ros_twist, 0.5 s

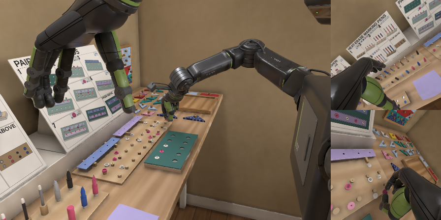R 527 -345 38, 1 0 -100, 59 -80 0, 3, tips 18 34 106, 18 59 107, 7 44 65, -10 42 57, -22 41 52. L 424 284 327, 0 0 -100, -100 0 0, 96, tips 15 12 123, 21 -106 124, 4 -106 125, -13 -107 122, -28 -104 102. Base. Camera 214 566 435, 31 -89 -34, -94 -33 0

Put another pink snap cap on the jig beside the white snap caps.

right_twist: {linear: {x: -0.059, y: 0.128, z: 0.000}, angular: {x: 0.01, y: 0.02, z: 0.00}}
right_gripper: {position: 0.000}
right_thumb: {thumb_x: 0.000, thumb_y: 0.000, thumb_z: 0.000}
right_index: {index_x: 0.000, index_y: 0.000, index_z: 0.000}
right_middle: {middle_x: 0.000, middle_y: 0.000, middle_z: 0.000}
right_ring: {ring_x: 0.000, ring_y: 0.000, ring_z: 0.000}
right_little: {little_x: 0.000, little_y: 0.000, little_z: 0.000}
left_twist: {linear: {x: 0.000, y: 0.000, z: 0.000}, angular: {x: 0.00, y: 0.00, z: 0.00}}
left_gripper: {position: 0.096}
left_thumb: {thumb_x: 0.000, thumb_y: 0.000, thumb_z: 0.000}
left_index: {index_x: 0.000, index_y: 0.000, index_z: 0.000}
left_middle: {middle_x: 0.000, middle_y: 0.000, middle_z: 0.000}
left_ring: {ring_x: 0.000, ring_y: 0.000, ring_z: 0.000}
left_little: {little_x: 0.000, little_y: 0.000, little_z: 0.000}
cmd_vel: {linear: {x: 0.000, y: 0.000}, angular: {z: 0.000}}
